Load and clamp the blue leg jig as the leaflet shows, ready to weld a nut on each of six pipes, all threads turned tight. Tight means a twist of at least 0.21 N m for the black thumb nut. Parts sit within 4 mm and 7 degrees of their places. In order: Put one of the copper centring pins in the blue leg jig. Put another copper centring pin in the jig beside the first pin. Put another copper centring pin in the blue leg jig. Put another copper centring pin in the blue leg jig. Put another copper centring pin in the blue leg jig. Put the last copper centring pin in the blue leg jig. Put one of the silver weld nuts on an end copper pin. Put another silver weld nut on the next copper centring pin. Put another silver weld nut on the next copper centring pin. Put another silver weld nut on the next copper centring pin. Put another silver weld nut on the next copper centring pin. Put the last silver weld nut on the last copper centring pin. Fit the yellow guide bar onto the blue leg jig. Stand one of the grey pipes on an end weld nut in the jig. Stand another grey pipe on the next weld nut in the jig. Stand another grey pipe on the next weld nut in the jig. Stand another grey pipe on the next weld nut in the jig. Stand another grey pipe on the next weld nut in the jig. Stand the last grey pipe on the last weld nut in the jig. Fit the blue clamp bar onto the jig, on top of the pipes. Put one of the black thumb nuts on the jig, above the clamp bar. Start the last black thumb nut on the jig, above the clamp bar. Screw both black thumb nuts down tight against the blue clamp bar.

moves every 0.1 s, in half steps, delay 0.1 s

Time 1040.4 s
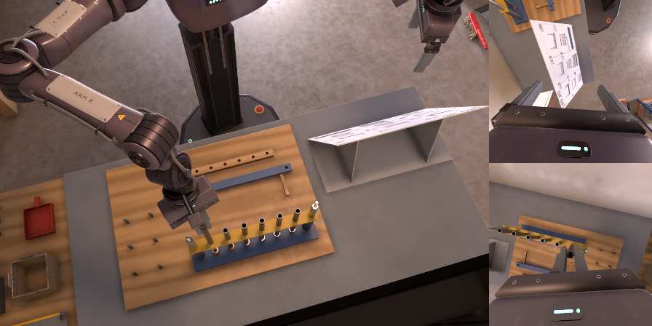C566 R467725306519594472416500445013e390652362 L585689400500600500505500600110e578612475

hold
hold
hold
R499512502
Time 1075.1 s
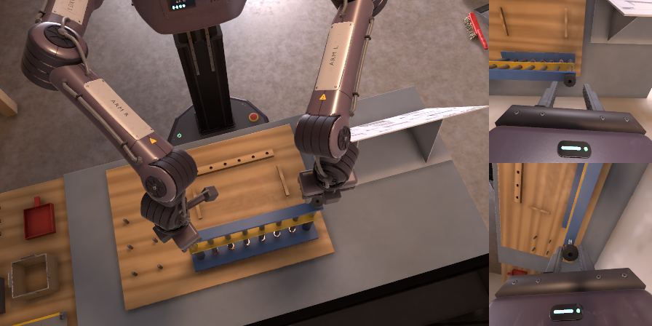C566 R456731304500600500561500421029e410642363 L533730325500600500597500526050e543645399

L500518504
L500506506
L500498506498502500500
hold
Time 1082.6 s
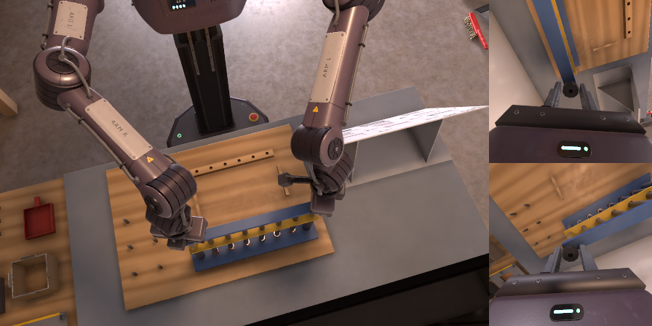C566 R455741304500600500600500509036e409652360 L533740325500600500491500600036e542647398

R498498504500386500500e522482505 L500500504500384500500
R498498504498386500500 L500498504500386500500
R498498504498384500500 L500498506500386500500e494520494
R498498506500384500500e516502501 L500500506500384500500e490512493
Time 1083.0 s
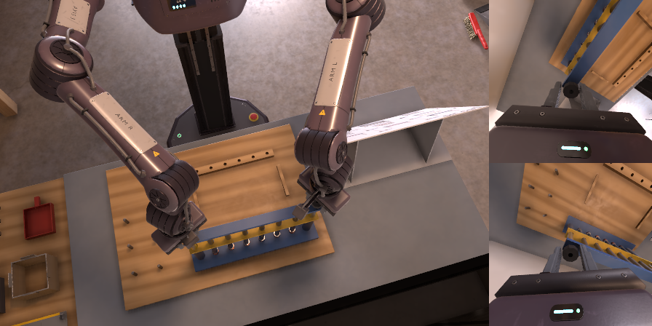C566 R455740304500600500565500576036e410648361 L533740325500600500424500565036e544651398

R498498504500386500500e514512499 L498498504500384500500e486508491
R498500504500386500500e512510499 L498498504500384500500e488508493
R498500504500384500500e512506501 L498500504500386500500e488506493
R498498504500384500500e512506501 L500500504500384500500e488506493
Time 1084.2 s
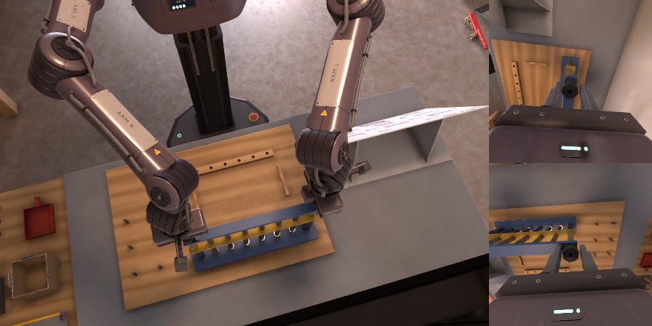C566 R455740304500600500413500450036e410646362 L533740325500600500550500413036e544652398

R498498504500386500500e510506501 L500498504500384500500e486508493
R498500504500384500500e510506501 L498500504500384500500e488506493
R498500504500384500500e510508499 L498498504500386500500e488506495
R500498504500386500500e510508499 L500498506500386500500e488506495
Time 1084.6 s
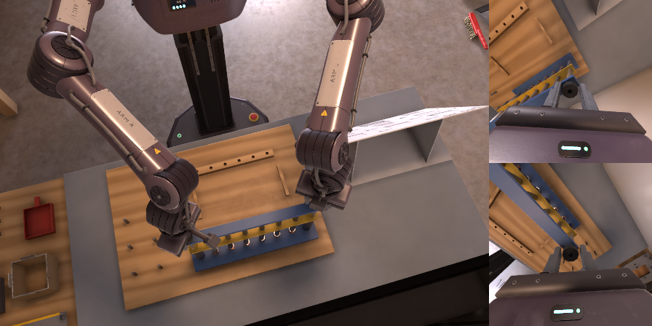C566 R455740304500600500484500401036e410646362 L533740325500600500599500485036e544652397

R500498504500390500464 L500500506500390500464e490512493
R498498504500414500500 L500498504500414500500
R498498504500442500500 L500498504500442500500
R498498504500470500500 L498498504500470500500
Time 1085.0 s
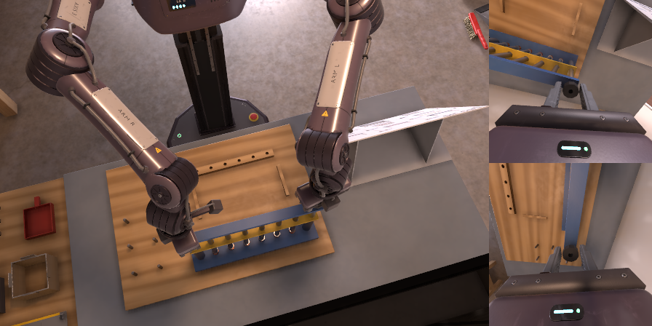C566 R455740304500600500554500416032e411644362 L533740325500600500584500554030e544654397

hold
hold
hold
hold
R500498504500550500500 L498500506500550500500e486490495
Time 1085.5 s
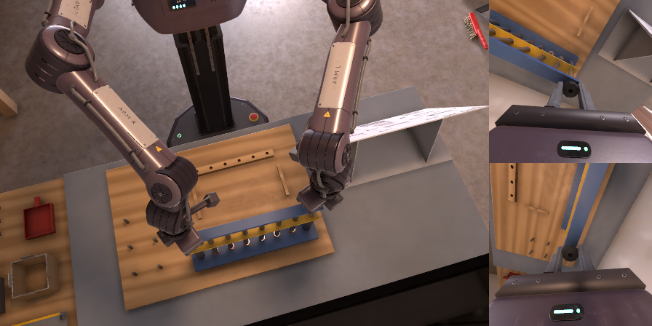C566 R455740304500600500561500421028e412643362 L533740325500600500579500561028e544654397

R500500504500600500500 L498500506500598502500
R500500504500616500500 L500500506500614500500
R500500504500616500500 L500500506500616500500
R500500504500616500500 L500500506500616500500e480482495
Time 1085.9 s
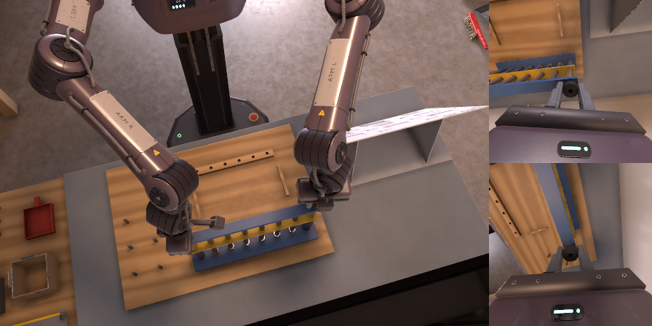C566 R455740304500600500484500401028e410649361 L533740325500600500599500484028e543649397

R500500504500616500500 L500500506500616500500
R500500504500616500500e506522496 L500500506500616500500e486500495
R498500504500616500500e510510499 L502500506500614500500e490510493
R498500504500616500500e512504501 L502500504500614500500e490508493
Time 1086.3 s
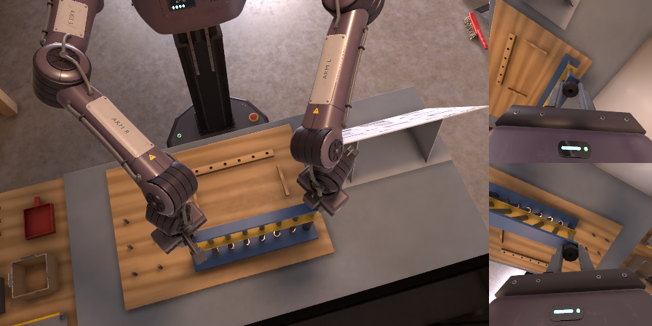C566 R455740304500600500413500451028e409652360 L532740325500600500549500413028e542647398

R498500504500616500500e512506501 L502500504500616500500e490508493
R498500504500616500500e514506501 L502500504500616500500e490508493
R498500504500616500500e514506501 L504500504500616500500e492508494
R498500504500616500500e512506501 L504500504500614500500e492508494
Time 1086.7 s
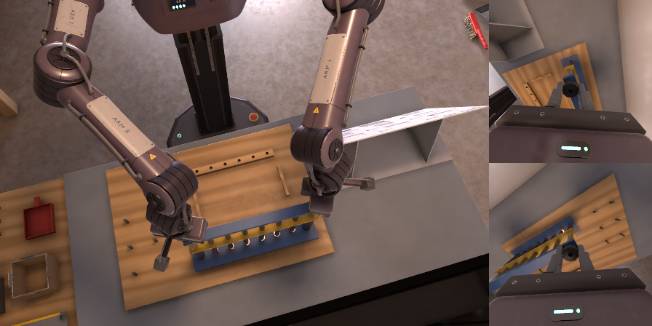C566 R455740304500600500404500527028e409652360 L532740325500600500473500404028e542646398

R498500504500616500500e512508501 L504500502500614500500e488508491
R498500504500616500500e512508501 L502500502500616500500e490508493
R498500504500616500500e512506501 L502500502500616500500e490508493
R498500504500616500500e512504501 L502500502500614500500e488506493
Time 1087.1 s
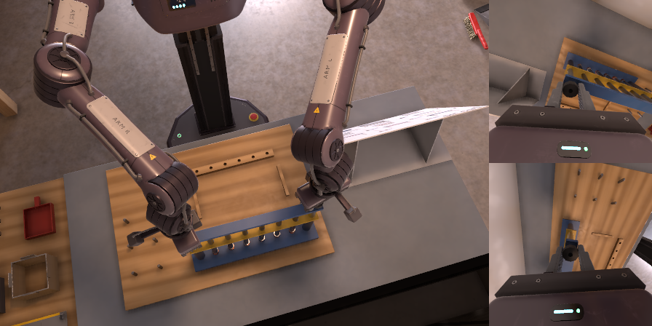C566 R455740304500600500461500592028e409652360 L533740325500600500408500460028e542647398

R498500504500614500500e512508501 L502500502498614500500e490504493
R498500504500616500500e512508501 L500500500498616500500e494508496
R498500504500616500500e512506501 L500500500498616500500e492508494
R498500506500616500500e512504501 L500500502498616500500e492508494
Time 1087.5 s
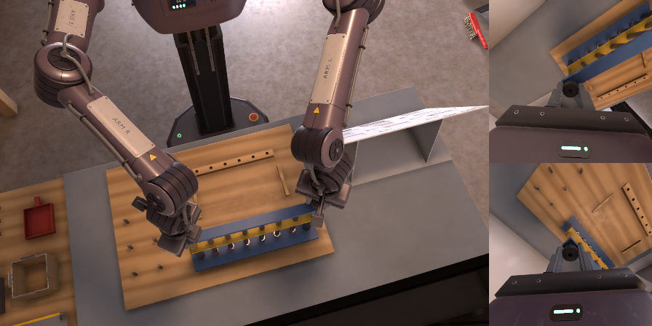C566 R455741304500600500556500583028e409652360 L533740325500600500417500556028e542646398

R498500506500616500500e510506501 L500500502498616500500e492508494
R498500506500616500500e512510499 L498500502500616500500e492508496
R498500506500610500510 L498500502500610500510
R498500506500580500508 L498500502500580500508
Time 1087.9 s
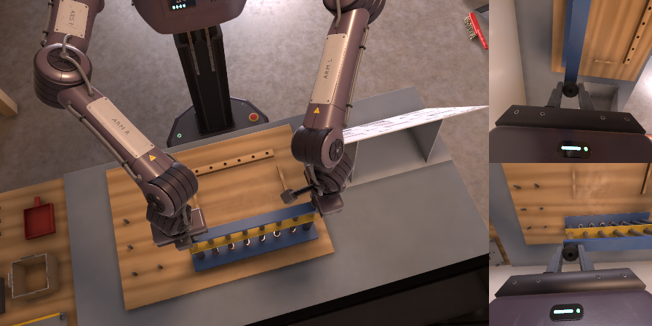C566 R455741304500600500600500510028e409654360 L533740325500600500490500599028e541645398

R500500506500544500500 L498500504500546500500
R500498504500520500500 L498500504500520502500
hold
hold
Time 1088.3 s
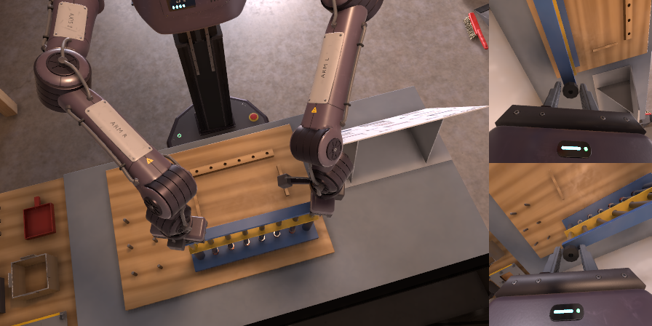C566 R455741304500600500599500488036e409655360 L533740325500600500511500599036e541644398

L500498504
hold
hold
hold
R500500504500450498500e514480505 L500498504500450498500
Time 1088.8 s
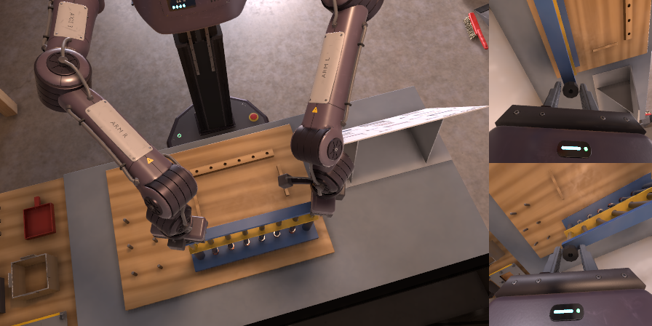C566 R455741304500600500599500488036e409655360 L533740325500600500511500599036e541644398

R500500504500400500500 L500498504500402498500
R498496506500386500500 L500500504498386500500
R498498506500384500500 L502500506498384500500
R498500504500384500500 L500498506500384500500
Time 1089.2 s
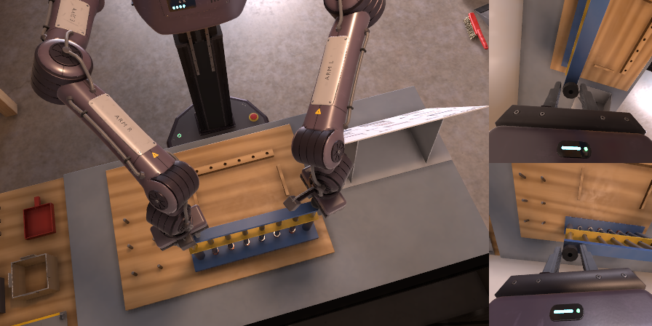C566 R455741304500600501576500565036e410649361 L533740325500600500435500576036e543649398

R498498504500386500500 L498498504500384500500
R496498504498386500500e512502501 L500500504500384500500e489516489
R498498504498384500500e508510498 L500500504500386500500e486506491
R498500504500384500500e512510499 L498498504500386500500e486504493
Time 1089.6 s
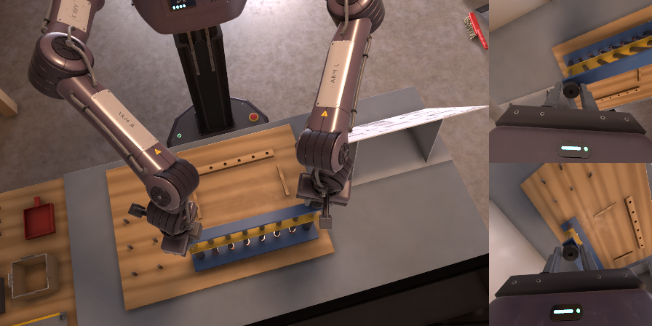C566 R455741304500600500497500600036e410647361 L533740325500600500400500496036e544652397

R498500504500386500500e514508501 L498498506500384500500e490504493
R498500504500386500500e512508501 L500498504500384500500e488504493
R498498504500384500500e514510499 L502498504500386500500
R498498504500384500500e512508499 L500498506500386500500e488508493
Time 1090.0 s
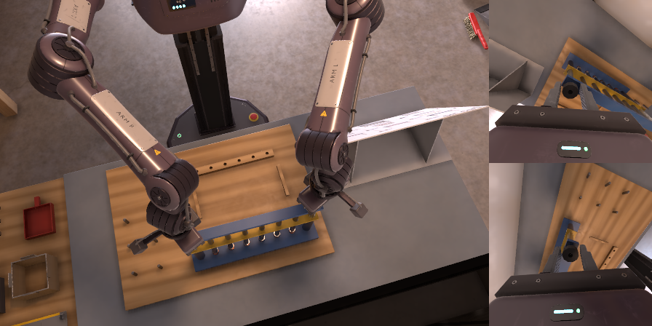C566 R455741304500600500420500560036e411647361 L533740325500600500440500420036e544653397

R500498504500386500500e510508501 L498500506500384500500e486500493
R498498504500386500500e510506501 L498498504500384500500e486504493
R498498504500384500500e510506501 L500498506500384500500e490510493
R500498504500384500500e510506501 L500500506500384500500e488508493
